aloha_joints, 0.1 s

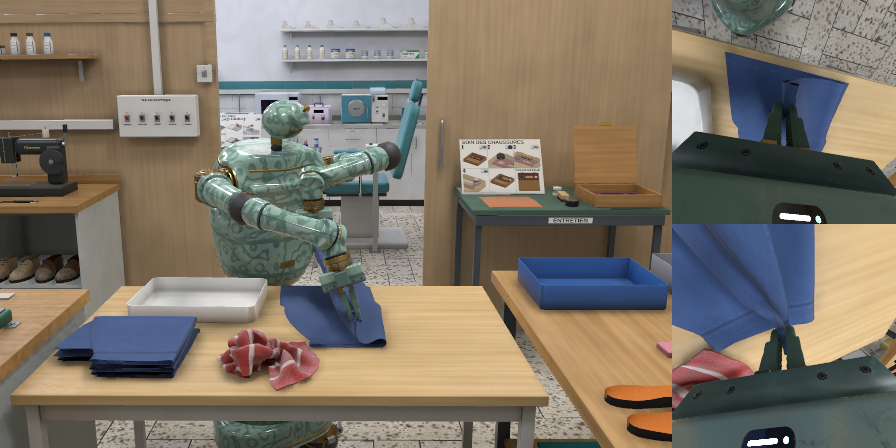R joints 101 17 -102 39 -104 69 -136, 760 -215 876, 39 7 -92, 58 76 30, 8. L joints 119 4 -99 108 131 -98 93, 377 -40 941, 5 5 -100, 63 77 7, 8. Torso joints 241. Base. Camera 2007 -1274 1490, -76 61 -23, 63 78 -1
[2.073, 0.064, -1.723, 1.893, 2.290, -1.702, 1.616, 0.07, 1.767, 0.298, -1.788, 0.681, -1.823, 1.197, -2.373, 0.07, 0.241, 0.000, 0.000, 0.000]

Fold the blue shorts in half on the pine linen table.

[2.073, 0.063, -1.723, 1.891, 2.292, -1.702, 1.615, 0.04, 1.758, 0.255, -1.782, 0.607, -1.812, 1.202, -2.408, 0.04, 0.241, -0.004, -0.004, 0.000]
